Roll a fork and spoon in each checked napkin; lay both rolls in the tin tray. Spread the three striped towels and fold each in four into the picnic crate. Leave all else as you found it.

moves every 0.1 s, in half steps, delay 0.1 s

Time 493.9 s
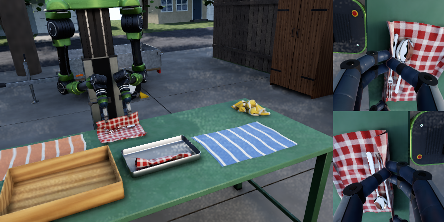C522 R400641590502600497465504594000t500495645i512504647m488504647e326606659 L432640603501600496538496407000t500506642i512494645m488495645e442606703

R507496478525502510500 L509496478525500510500
R509498478523502511500 L510498475524500508500
R509500478523502511500 L510498475522500509500
R509502478520502510500 L511500477522500509500
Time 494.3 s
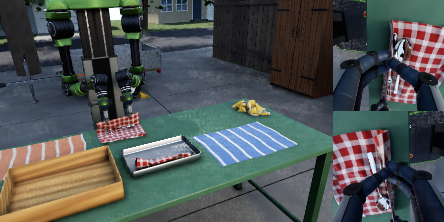C522 R401640587496599511466488593000t500495645i512504647m488504647e335607652 L433639599495599511537512408000t500506642i512494645m488495645e439607691

R507504483518502509500 L508500480518500509500
R504502488 L506500487512500504500
hold
hold
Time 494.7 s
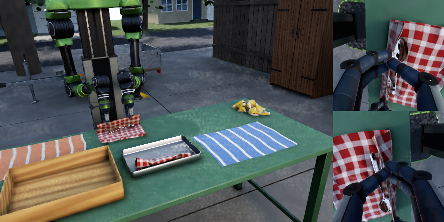C522 R403641584491597522468477592000t500495645i512504647m488504647e342607645 L435639596491597522537524410000t500506642i512494645m488495645e439606682

hold
hold
hold
hold
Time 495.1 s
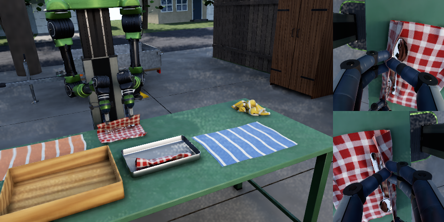C522 R403641584491597522468476592000t500495645i512504647m488504647e342607645 L435639596491597522536524410000t500506642i512494645m488495645e439606681

hold
hold
hold
hold
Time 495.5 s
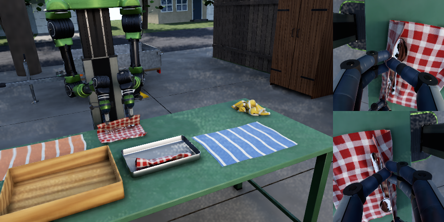C522 R403641583491597522468476592000t500495645i512504647m488504647e343607645 L435639596491597522537524410000t500506642i512494645m488495645e439606681

hold
hold
hold
hold
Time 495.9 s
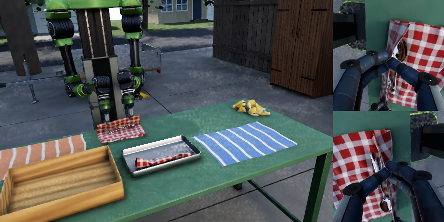C522 R403641584491597522468476592000t500495645i512504647m488504647e342607645 L435639596491597522537524410000t500506642i512494645m488495645e439606681

hold
hold
hold
hold
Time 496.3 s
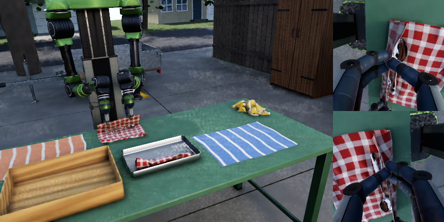C522 R403641584491597522468476592000t500495645i512504647m488504647e342607645 L435639596491597522537524410000t500506642i512494645m488495645e439606681

hold
hold
hold
hold
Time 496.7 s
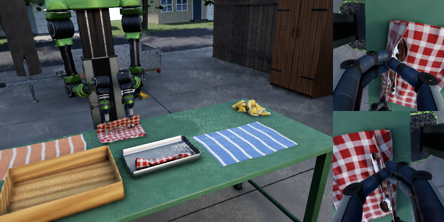C522 R403641584491597522468476592000t500495645i512504647m488504647e342607645 L435639596491597522537524410000t500506642i512494645m488495645e439606681

hold
hold
hold
hold
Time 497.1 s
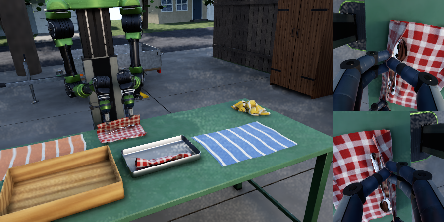C522 R403641584491597522468476592000t500495645i512504647m488504647e342607645 L435639596491597522537524410000t500506642i512494645m488495645e439606681

hold
hold
hold
hold
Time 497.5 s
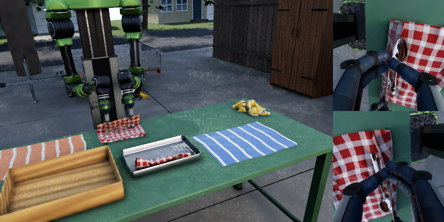C522 R403641584491597522468476592000t500495645i512504647m488504647e342607645 L435639596491597522537524410000t500506642i512494645m488495645e439606681

hold
hold
hold
hold
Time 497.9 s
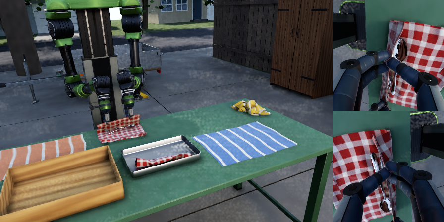C522 R403641584491597522468476592000t500495645i512504647m488504647e342607645 L435639596491597522537524410000t500506642i512494645m488495645e439606681

hold
hold
hold
hold
hold
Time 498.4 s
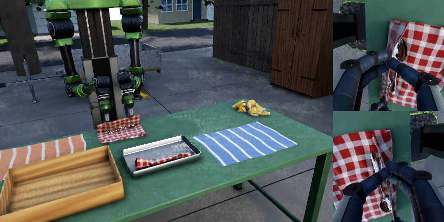C522 R403641584491597522468476592000t500495645i512504647m488504647e342607645 L435639596491597522537524410000t500506642i512494645m488495645e439606681

hold
hold
hold
hold
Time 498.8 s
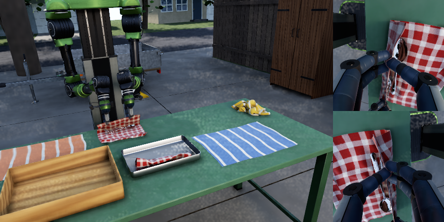C522 R403641584491597522468476592000t500495645i512504647m488504647e342607645 L435639596491597522537524410000t500506642i512494645m488495645e439606681

hold
hold
hold
hold
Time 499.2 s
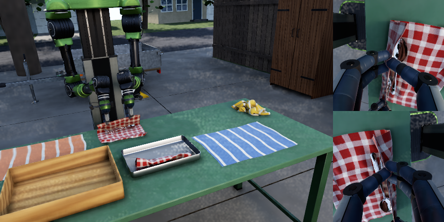C522 R403641584491597522468476592000t500495645i512504647m488504647e342607645 L435639596491597522537524410000t500506642i512494645m488495645e439606681

hold
hold
hold
hold
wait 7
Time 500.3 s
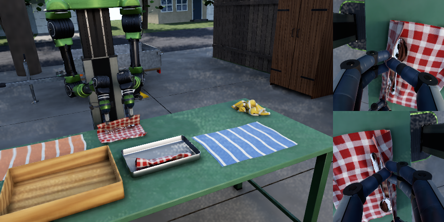C522 R403641584491597522468476592000t500495645i512504647m488504647e342607645 L435639596491597522537524410000t500506642i512494645m488495645e439606681

hold
hold
hold
hold
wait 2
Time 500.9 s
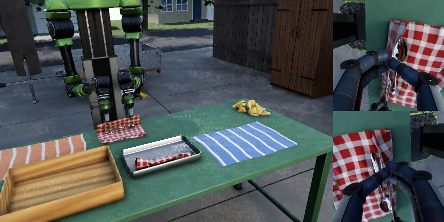C522 R403641584491597522468476592000t500495645i512504647m488504647e342607645 L435639596491597522537524410000t500506642i512494645m488495645e439606681

hold
hold
hold
hold
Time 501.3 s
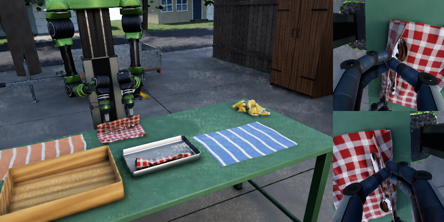C522 R403641584491597522468476592000t500495645i512504647m488504647e342607645 L435639596491597522537524410000t500506642i512494645m488495645e439606681

hold
hold
R501502497507500502500 L503502497505500502500
R503504490512500504500 L505506490512500504500
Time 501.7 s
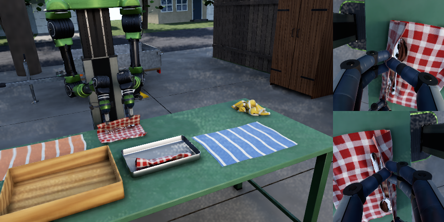C522 R403641584491597522468476592000t500495645i512504647m488504647e342607645 L435639596491597522537524410000t500506642i512494645m488495645e439606681

R505508483520500508500 L509510482520500508500
R508512480522500509500 L511514477523500511500
R508516480525500510500 L510518475525500510500
R508518480525500510500 L511520477525500510500i500507497
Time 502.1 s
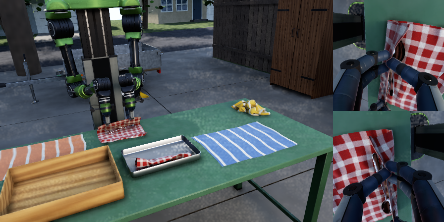C522 R404642581487594532469465589000t500495645i512504647m488504647e347606640 L436641593487594533535535413000t500506642i512494645m488495645e439605675

R507520483523500511500 L510522480522500509500
R505522483522500509500 L509524482522500509500
R505526483520500510500 L509528482520500510500
R505528483520500508500 L507530483520500508500
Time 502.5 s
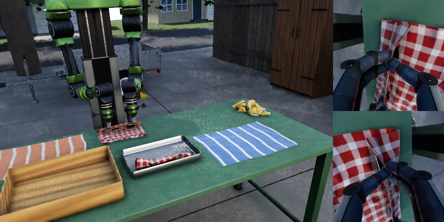C522 R405646578482587545472452583000t500495645i512504647m488504647e353604632 L438645589482587545533549419000t500506642i512494645m488495645e440603665

R506528487517500507500 L507530485517500507500
R503526490515500505500 L507528489515500505500
L504518494
hold
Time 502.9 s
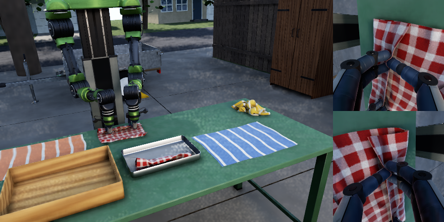C522 R406651576478581554474442577000t500495645i512504647m488504647e357602626 L439650587478581554531558425000t500506642i512494645m488495645e441600657

hold
hold
R498500501
hold
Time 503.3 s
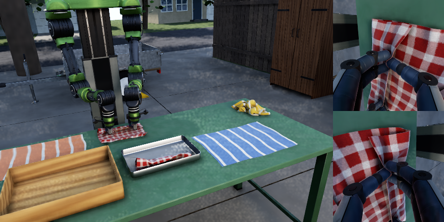C522 R406651576478581554474441577000t500495645i512504647m488504647e358601625 L439650587478581555530559425000t500506642i512494645m488495645e441600656

hold
hold
Rt500514493i500488494 Lt500494498i500505498m500505498
Rt500508495i500493496m500493496 Lt500496499i500503499m500503499
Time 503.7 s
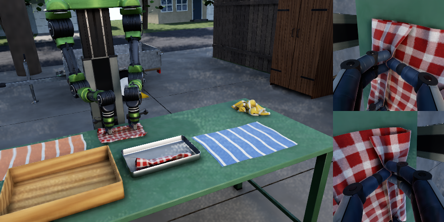C522 R406651576478581554474441577000t500495645i512504647m488504647e358601625 L439651587478581555530559425000t500506642i512494645m488495645e441600656

Rt500499498i500501498m500501498 Lt500498499i500502499m500502499
Rt500495500i500505499m500506499 Lt500499500m500502500
Rt500494501i500506500m500506500 Lt500500501i500501500m500501500
Rt500495501i500505501m500505500 Lt500501501i500499500m500500501
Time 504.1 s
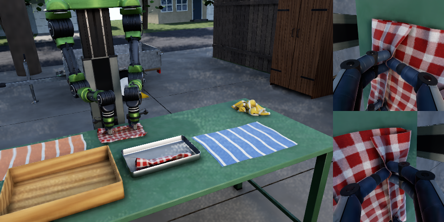C522 R406651576478581554474441577000t500492645i512507646m488507646e358601625 L439651587478581554530559425000t500506643i512493645m488495645e441600656

Rt500495500i500505500m500505500 Lt500501501m500499500
R501496502t500497500i500503500m500503500 Lt500503501i500498501m500498501
Rt500497500i500504500m500504500 L498496501t500507501i500495501m500494500
R501496502 Lt500508501i500494501m500493501
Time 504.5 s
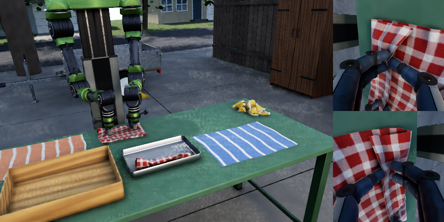C522 R406651576478581554474441577008t500487645i512512646m488512646e358601625 L439651587478581554530559425000t500508644i512492646m488493646e441600656

R499496503
Rt500499500 L499496503
Rt500498500i500502500m500502500 Lt500502500i500497500m500496500
Lt500502500m500497500
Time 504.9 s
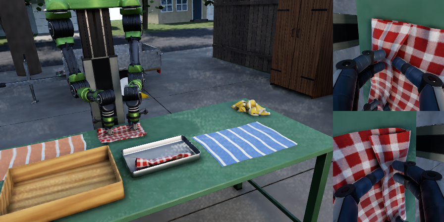C522 R406651576478581554474442577012t500485645i512514646m488514646e358601625 L439650587478581554530559425011t500515645i512487646m488487647e441600656

R500496500t500498500 L501496502t500502500i500497500m500497500
Ri500501500 L500496500
R503492497t500499500i500501500m500501500 L501494497t500501500
R505490490496500499500t500499500 L505490490496500499500
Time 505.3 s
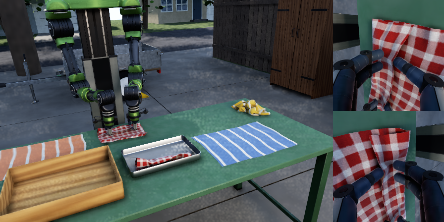C522 R406650576478581554474441577016t500483645i512516647m488516646e358601625 L439650587478581554530559425016t500517645i512484646m488484647e441600656

R507486483492500496500t500498500i500502500m500502500 L507486483492500496500t500502500i500498500m500498500
R509482478487500494500 L511482477487500494500
R510478475482500491500t500496500i500504500m500504500 L510478475482500491500t500504500i500496500m500496500
R512474473473500490500 L512474473473500490500
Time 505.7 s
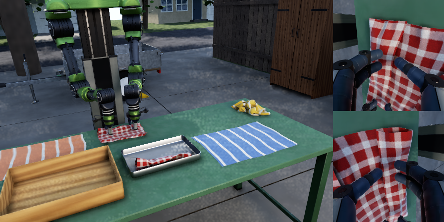C522 R407648573480584551473446579019t500481645i512518647m488518646e359601625 L440648584479584551531555422019t500519645i512482646m488482647e441599655

R512474473466500487500t500495500i500505500m500505500 L511472471466500487500t500505500i500495500m500495500
R512478473463500485500 L510478473463500485500
R510484475463500485500t500496500i500504500m500504500 L511484477462500484500t500504500i500496500m500496500
R510490475465500485500 L510492480465500485500
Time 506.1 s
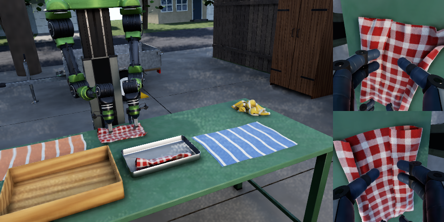C522 R409645567486593534470463588029t500476645i512522647m488522646e357602628 L442644578486593534535537414029t500524645i512477647m488477647e441601659

R510496475466500487500t500497500i500503500m500503500 L508496480468500486500t500503500i500497500m500497500
R510500475468500486500 L507500483468500488500
R509502478470500487500t500498500i500502500m500503500 L505500485470500487500t500502500i500498500m500498500
R509502482475500490500i500502500m500502500 L505502490473500490500m500498500
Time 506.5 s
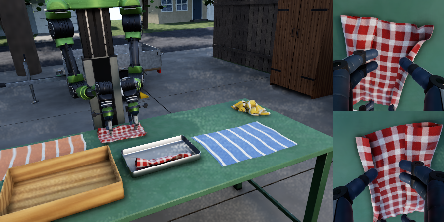C522 R411644562494599516468483593035t500473646i512526647m488525646e353604632 L444644574493598516537517409035t500527645i512474647m488474647e440603665

R506500487480500492500 L504502492480500492500i500499500
L501502496488500496500
hold
R500500500497500499500 L500500500497500499500
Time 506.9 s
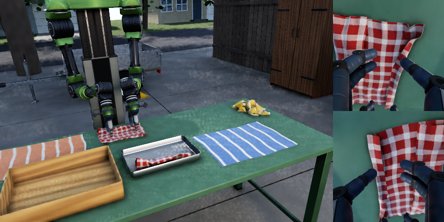C522 R412644560498600506467494594038t500472646i512527647m488527647e351605636 L444644572497600506537506407038t500528645i512473647m488473647e439604670

hold
hold
hold
hold
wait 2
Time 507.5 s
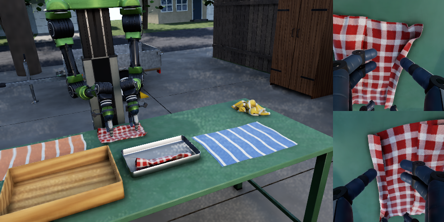C522 R412644560498600505467495594038t500472646i512527647m488527647e350605636 L445644572498600505538505407038t500528645i512473647m488473647e439605671

R499498503
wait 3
R501502497t500502500i500499500m500499500 L501502497t500499500i500501500m500501500
R504508492497500499500t500505499i500496499m500497499 L505508490t500497500i500503500m500504500
R505514485495498498500t500501500i500499500m500499500 L509514482t500496499i500503499m500504499
R507518483t500505498i500496499m500496499 L511518477497500499500t500497500i500503500m500504500
R507520483495498498500t500502500i500498500m500498500 L510520475t500497499m500502499
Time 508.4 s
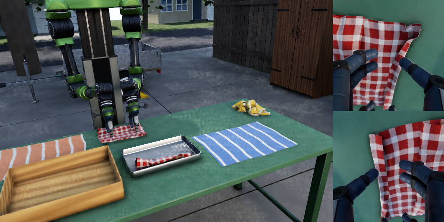C522 R413646559498600504467496594033t500475645i512525646m488525646e350605636 L445645571498600505538506407033t500526645i512475646m488475647e439604670

R505520485t500503500 L507520478t500493498i500505499m500506499
R505518490497498499500t500507499i500495499m500495499 L505518485t500498500i500501500m500502500
R502518495497498499500t500501500i500499500m500499500 L502518493t500495499i500505499m500505499
R501516497t500505498i500495499m500496499 L501516497t500503502i500499501m500498501
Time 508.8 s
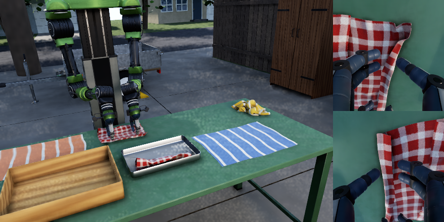C522 R414649556499600502466498594027t500479645i512523646m488523646e351605635 L447649567498600504538504407024t500520644i512479646m488480646e440604667

R498516501t500496501i500501501m500501501 L500514500
R498514501 L499514503
R499514503 L499514503i500499500
R499512503 L499514503
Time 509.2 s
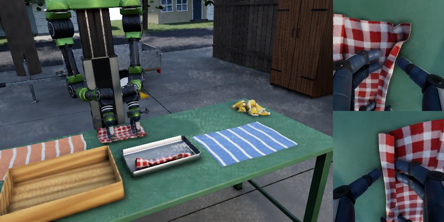C522 R414652555500600501465499594026t500479645i512521646m488522646e351605635 L447652566498600504538504407027t500523646i512478647m488479647e440604667

R501512502 L500512500
R501510502 L501510502
hold
L499508503t500501500
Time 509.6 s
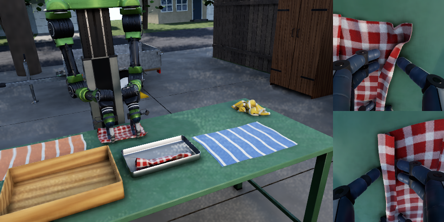C522 R414654555500600501465499594028t500477645i512522646m488522646e351605635 L447653566498600503538504407027t500522646i512478647m488478647e440604667

hold
Rt500499501
R499508503 Lt500502501
hold
R499508503t500498501
Rt500501500i500499500m500499500 Lt500499500i500501500m500502500
Rt500506498i500496499m500496499 Lt500495499i500505499m500505499
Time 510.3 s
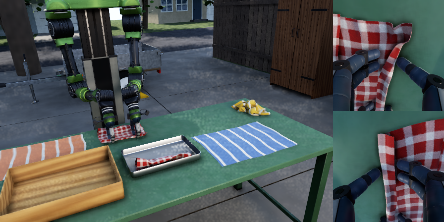C522 R414654555500600501465499594027t500478645i512522646m488522646e351605635 L447654566499600503538503407027t500522645i512478647m488478647e440604667

Rt500510497i500493498m500493498 Lt500491498i500508498m500508498
Rt500513495i500491497m500490497 Lt500487496i500510497m500510497
Rt500507498i500494499m500494499 Lt500490497
Rt500507498i500494499m500494499 L499502504t500491497i500507498m500508498
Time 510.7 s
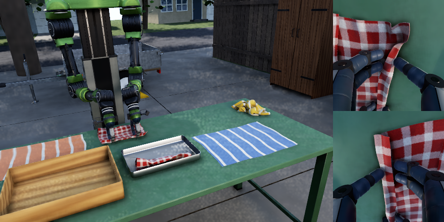C522 R414654555500600501465499594012t500487642i512516644m488516644e351605635 L447654566498600503538503407012t500515643i512485645m488485645e440604667

Ri500495499m500495499 Li500506499
Rt500504499i500495500 Lt500496499m500505499
R498500501503500501500t500504500i500496500m500496500 Lt500497500i500504500m500504500
Rt500503500i500497500 L498498501503500501500t500497500i500503500
